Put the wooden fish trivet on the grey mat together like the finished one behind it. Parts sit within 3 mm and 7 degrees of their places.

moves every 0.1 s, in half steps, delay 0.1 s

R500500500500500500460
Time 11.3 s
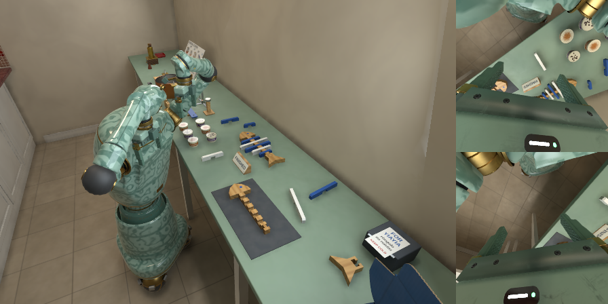C535 R421652462500600500537500593110e401627400 L451635524500600500537500593110e472612585

R504506489500508500460
R510514470500520500460 L497498501
R514520454500534500469
R518522447500546500500 L498498499
R521522444500554500500
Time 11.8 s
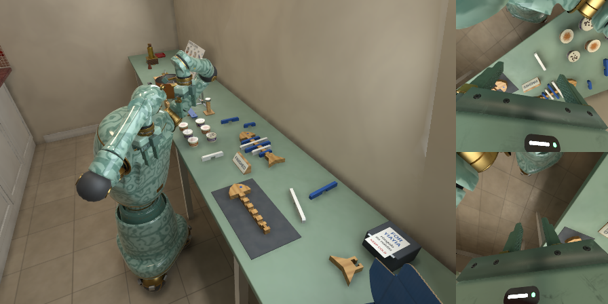C535 R423656455500600500553500585040e398630396 L451634524499600500537500593110e472612585

R523524440500558500500
R522524436498558499500
R523524432498560499500
R526524431498560499500
R527528429498558499500
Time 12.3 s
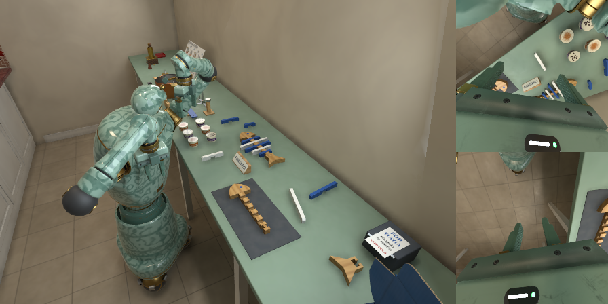C535 R429662438500600500588500547040e388637390 L451634524499600500537500593110e472612585

R527530427500558500500
R528532425500560500500
R527534429498558499500
R526538431498558499500
R525540433498558499500
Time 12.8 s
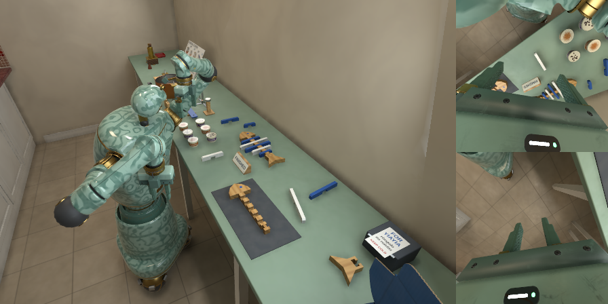C535 R436671419499600500600501495040e381645386 L451634524499600500537500593110e472612585

R525540434499558497500
R523540438499558497500
R522540442498556499500
R520534448500550500500
R518528455500540500500
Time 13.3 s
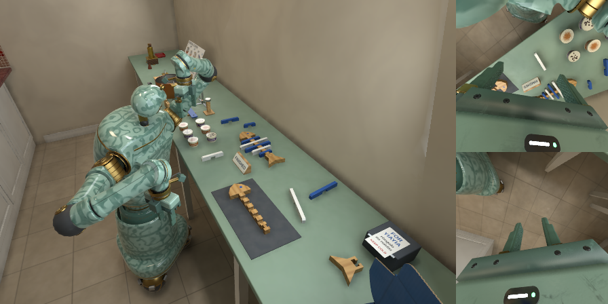C535 R443683402499600501582501443040e378653384 L451634524500600500537500593110e472612585

R510516472498526499500
R504506489
hold
hold
hold
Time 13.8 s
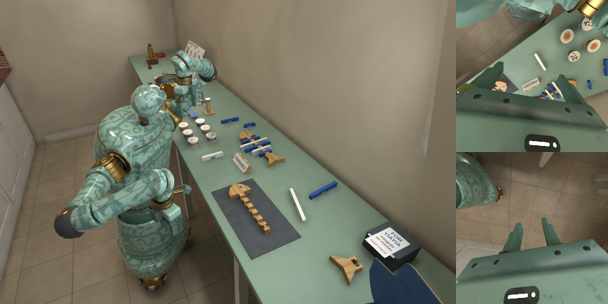C535 R444685398500600500575500434040e378654383 L451634524499600500537500593110e472612585

hold
hold
R499496502
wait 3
R497494501 L497496501
R497486501e497490501 L495488502e492486504
R497474501501500498500e494478504 L495476502e487474506
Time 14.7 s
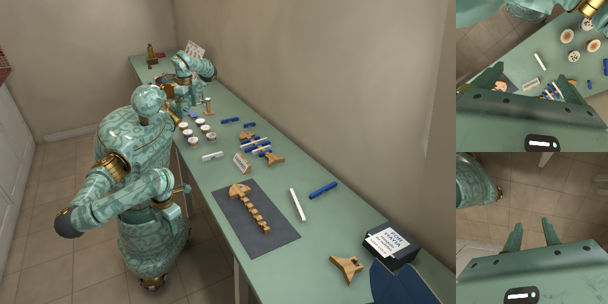C535 R444685398500600500575500434040e378654383 L451634524499600500537500593110e472612585

R496462501e494462506 L495464502499500497500e482462509
R496456501e493454508 L497456503e480456508
R497448501e497446509 L497448501e474448508
R499446502e497446509 L497446501e472446507
R499448502e497448509 L497448501e475450506
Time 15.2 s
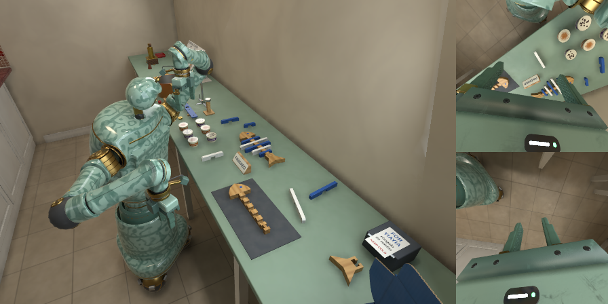C535 R444674398500600500575500434040e377644385 L450624524500600500537500593110e467601587

R497456501e495454509 L499458502e482456504
R500458500e495454509 L500460500e484458505
R500460500e495454509 L500460500e484458505
R499462502498500499500e496456507 L497462501e486458504
R498458499e495454509 L499458502e486456504
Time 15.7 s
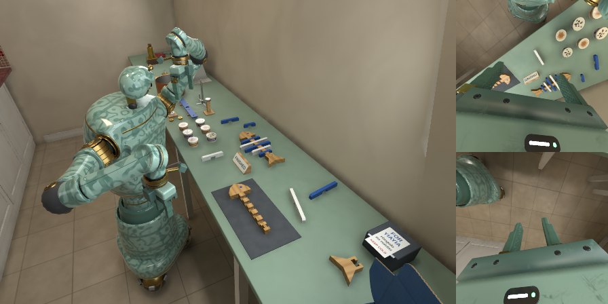C535 R444663398500600500575500434040e376631388 L450613524500600499537500593110e461589588

R500454500e495450509 L499454502e484454505
R499458502e497452509 L500458500e484456503
R499458502e497454508 L500460500e484456503
R500460500e496456507 L500460500e487456502
R500456500e497452509 L500456500e485454501
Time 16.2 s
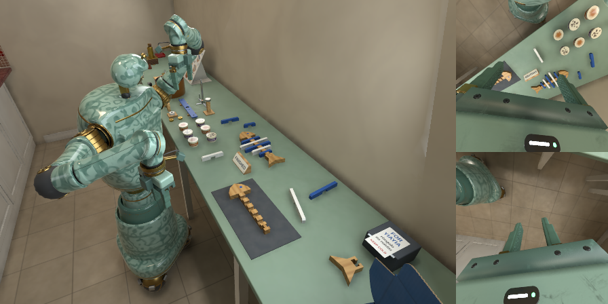C535 R443652398500600499575499434040e375619390 L450602524500600499537500593110e457578590

R500456500e497452509 L500456500e485454501
R500458500e497452508 L500458500e487456502
R500460500e497454508 L500460500e489456502
R500456500e497450508 L502458501e487454502
R500456500e499450508 L502456501500500500500e487454502
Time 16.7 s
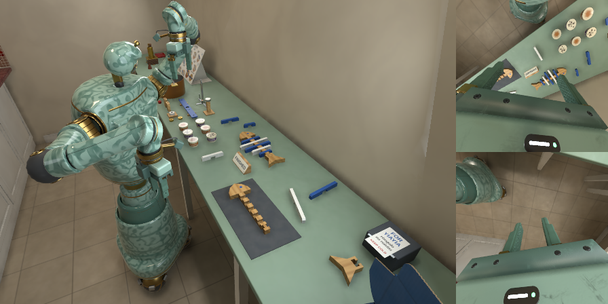C535 R444641398500600500575499434040e375606392 L450591524500600499537500593110e454566590

R500460500e499452508 L502460501e489456501
R500470500502500501500e498456506 L500468500e493460502
R502478501e498466506 L500478500500500500500e497470501
L502490501e500486500
R500498500
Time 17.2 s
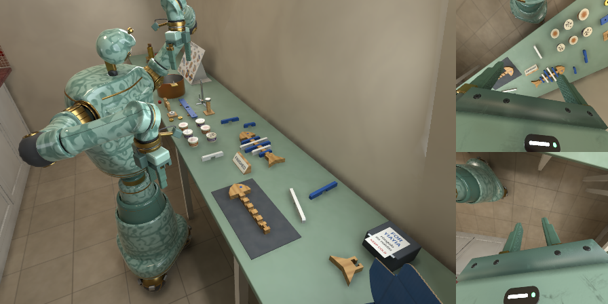C535 R444632398500600500575500434040e374594394 L450582524500600500537500593110e451555591

hold
L498496499500500500500
hold
hold
B501499502
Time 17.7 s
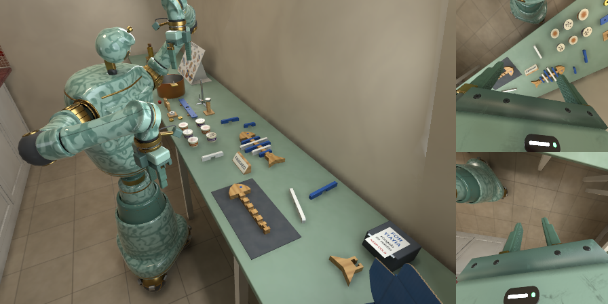C535 R444632398500600500575500434040e374594394 L451581524500600500537500593110e451555590

B504496508
B507493516
B510489524
B514485531
B517482537
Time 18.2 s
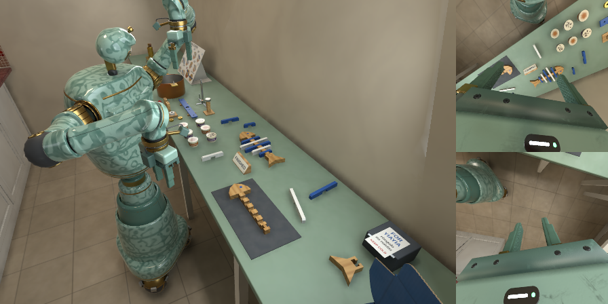C535 R451632398500600500578500437040e381594391 L452581524500600500533500594110e450555591

B520480543
B522478549
B525476554
B527474557
B528473560
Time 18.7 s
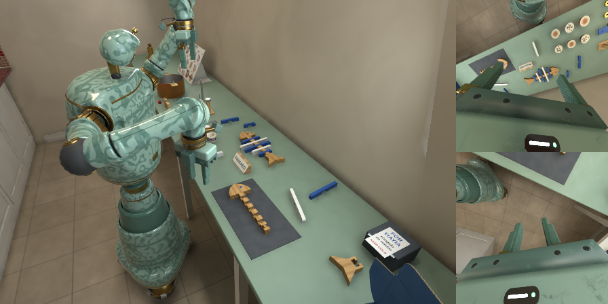C535 R478632400500600500587500450040e410594382 L458581525500600500517500598110e446555590

B529472563
B530471565
R499498502 B531470566
B530471564
B529472563
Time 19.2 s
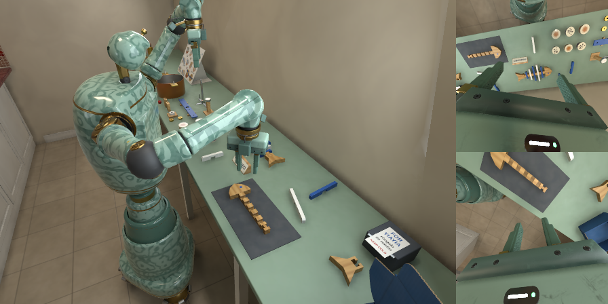C535 R514632410500600500596500472040e453594378 L467581527500600500494500600110e440555588

B528473561
B527474557
B525475553
B522477549
B520480544
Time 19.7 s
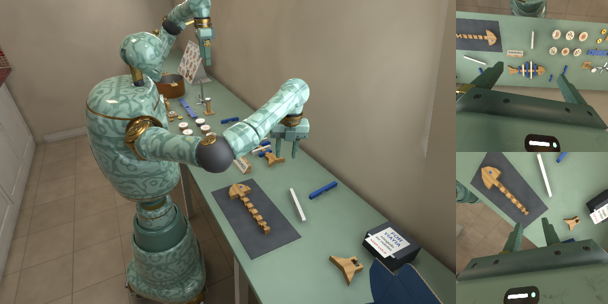C535 R546632428500600500600500493040e492594382 L475581532500600500473500596110e435555585

B517484537
B514487530
B510489523
B506492515
B503496507
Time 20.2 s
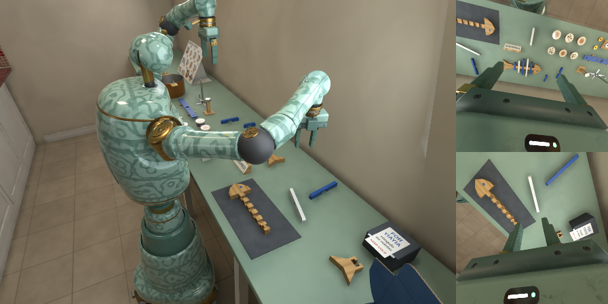C535 R563632442500600500600500506040e517594390 L479581535500600500460500592110e431555582

hold
hold
hold
hold
L501520515500488500460
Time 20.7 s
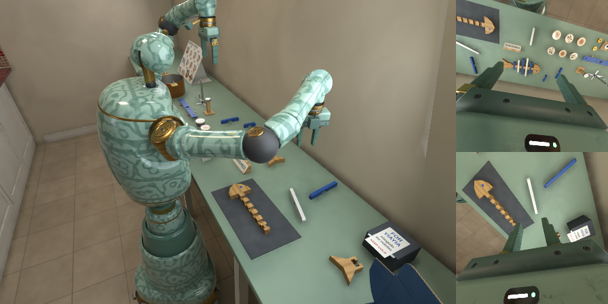C535 R564632442500600500600500507040e517594390 L479581535500600500460500592110e431555582

L501542534499472502460
L502556549497458503460
L503556552497448503470
L504556550497442503500
L503554547497440503500
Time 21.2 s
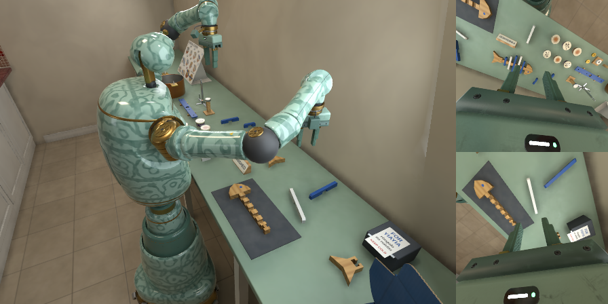C535 R564632442500600500600500507040e517594390 L480593545498600498432501573040e430565594

L502554549497440503500
L503554552497438503500
L505554554495440502500
L506554555495440502500
L505558559496438501500
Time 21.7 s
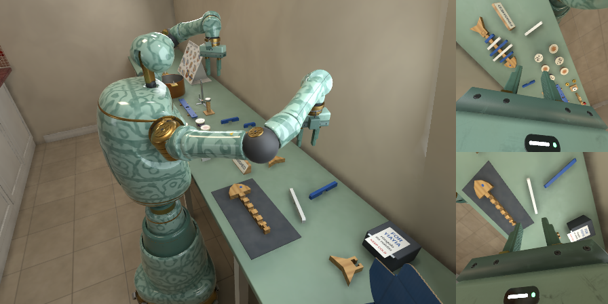C535 R564632442500600500600500507040e517594390 L481606557498600493405500532040e427574602

L506560561496440499500
L506562563496440499500
L508564564496440499500
L507568566494438498500
L508572568494440498500
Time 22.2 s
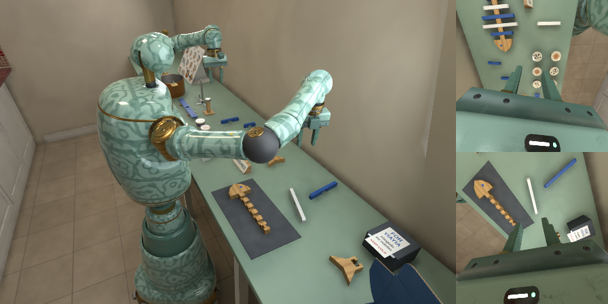C535 R564632442500600500600500507040e517594390 L483624575504599488404500472040e417590612

L507574572496440499500
L509576573497440497500
L509578573498438495500
L509580571498440495500
L508582570498440495500
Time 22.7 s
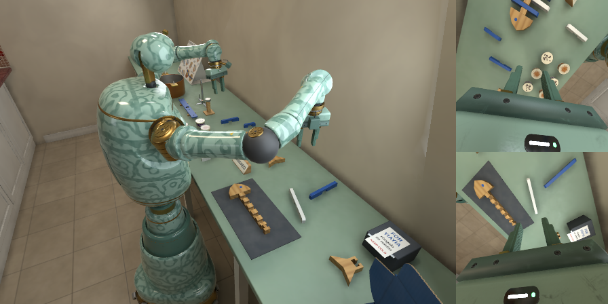C535 R564632442500600500600500507040e517594390 L485643592512599488430500429040e410601616

L508584570499440496500
L508582568499440496500
L508580564500440494500
L507578560500440494500
L506576555500440494500
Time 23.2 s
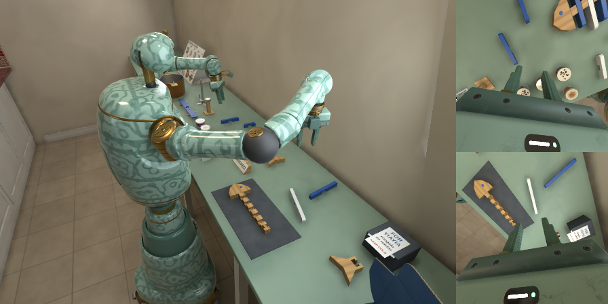C535 R564632442500600500600500507040e517594390 L488665611520598495477500403040e404611617

L508574551502440494500e500518500
L506570544502444494500
L506564538502456494500
L503558528501468496500
L501540515501482496500
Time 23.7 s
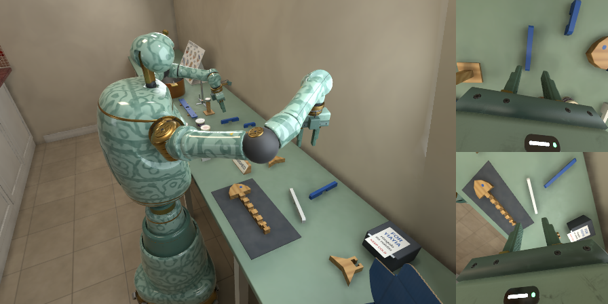C535 R564632442500600500600500507040e517594390 L489684624524597506527500404040e405616617

L501518504
hold
hold
L501500498
L500500500
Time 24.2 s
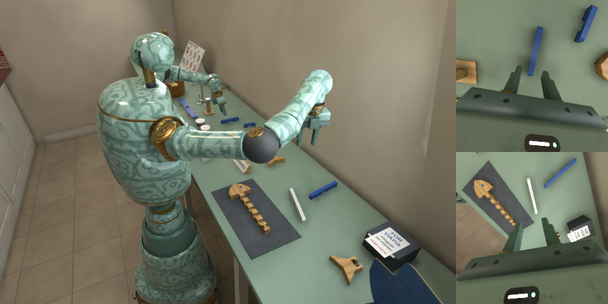C535 R564632442500600500600500507040e517594390 L489690626525597509534500406040e406618617

L502502501
L508520501
L515540499500498500500
L511544498
L504536499
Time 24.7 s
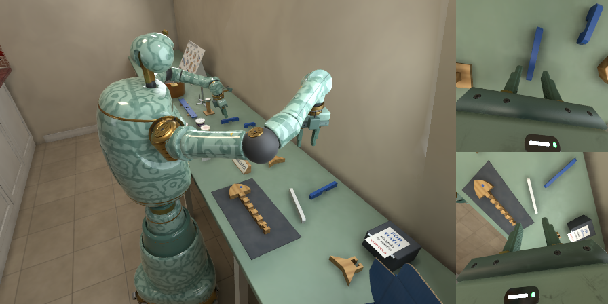C535 R564632442500600500600500507040e517594390 L492695626525597509535500406040e408620616

L500530500
L498528499
L498524499
L498520499
L500510500
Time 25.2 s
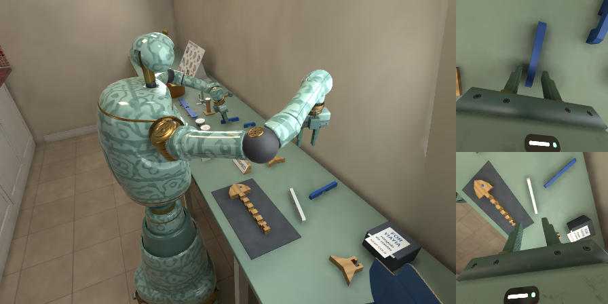C535 R564632442500600500600500507040e517594390 L492703626525597509535500406040e411624616

hold
hold
L498498499500500500460
hold
hold
hold
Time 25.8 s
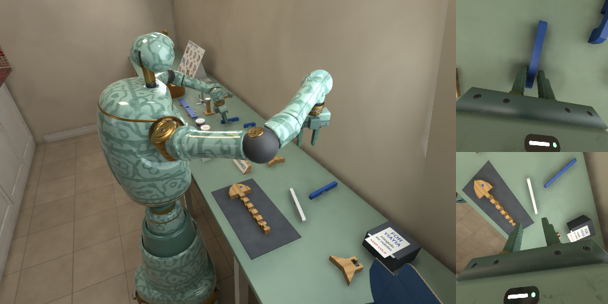C535 R564632442500600500600500507040e517594390 L492704626525597509535500406013e411624616

hold
hold
R499530496 L499474497
R501564492 L498446495499500502500
R503596486 L494424481497500508500
R502614482500498500500 L485414463495500513500
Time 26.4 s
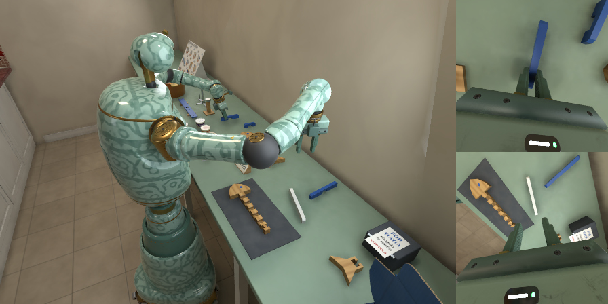C535 R564640441500600500600500507040e517597388 L491697625524597509535500406013e410622616

R503626480 L476416441493500521500
R503630480 L470422426491502526500e513460500
R502632482 L472434429490502528500e526462498
R501628485501498498500 L477446443492500525500
R502612488 L486470468494500517500
